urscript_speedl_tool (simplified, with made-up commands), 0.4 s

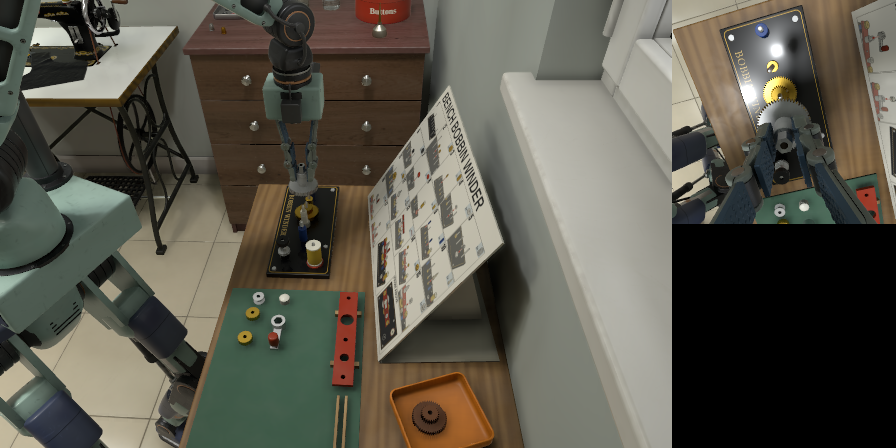R -87 565 786, 0 100 -1, 100 0 -7, 19. Base. Camera 1512, -3 67 74, 100 4 0

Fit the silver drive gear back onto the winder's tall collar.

speedl(in_tool([0.126, -0.004, 0.019, 0.00, 0.00, 0.00]), a=5)
rq_move(255)
set_base([0.000, 0.000, 0.000])
